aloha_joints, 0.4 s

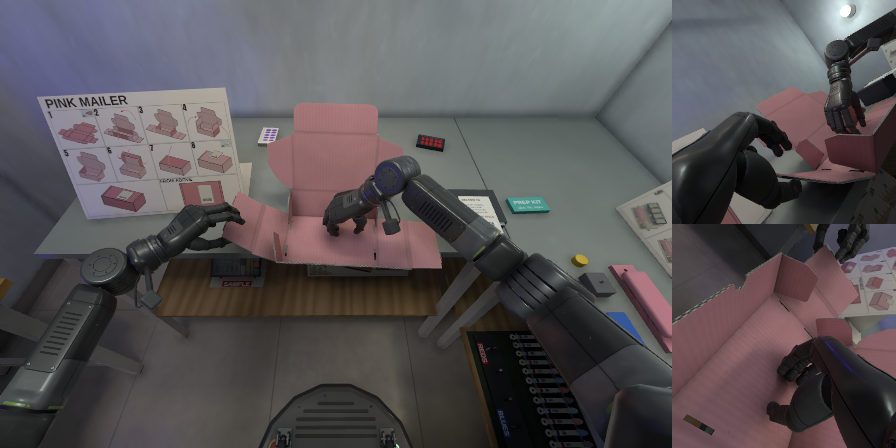R joints 51 18 -53 76 68 -70 -53, 515 -26 800, 15 -6 -99, 1 100 -5, 36, tips 15 21 125, 21 72 125, 4 72 126, -13 73 122, -27 75 109. L joints -1 39 -1 101 117 -41 -75, 461 227 877, 48 -58 -66, -47 47 -75, 38, tips 15 -20 125, 23 -73 126, 6 -72 125, -10 -40 66, -22 -39 60. Torso joints 295. Base. Head 0 50. Camera 86 2 1378, 61 0 -79, 0 -100 0
[-0.013, 0.674, -0.023, 1.764, 2.034, -0.717, -1.312, 0.39, 0.015, -0.020, 0.125, 0.023, -0.073, 0.126, 0.006, -0.072, 0.125, -0.010, -0.040, 0.066, -0.022, -0.039, 0.060, 0.887, 0.321, -0.922, 1.334, 1.185, -1.214, -0.930, 0.37, 0.015, 0.021, 0.125, 0.021, 0.072, 0.125, 0.004, 0.072, 0.126, -0.013, 0.073, 0.122, -0.027, 0.075, 0.109, 0.295, 0.000, 0.000, 0.000, -0.002, 0.871]

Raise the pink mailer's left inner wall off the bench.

[0.108, 0.805, -0.253, 1.973, 1.752, -0.465, -0.885, 0.36, 0.015, -0.022, 0.124, 0.023, -0.073, 0.126, 0.006, -0.072, 0.125, -0.010, -0.040, 0.065, -0.022, -0.039, 0.060, 0.884, 0.320, -0.931, 1.328, 1.176, -1.217, -0.929, 0.39, 0.015, 0.021, 0.124, 0.021, 0.076, 0.127, 0.004, 0.072, 0.125, -0.013, 0.073, 0.122, -0.027, 0.076, 0.110, 0.294, 0.000, 0.000, 0.000, -0.005, 0.870]
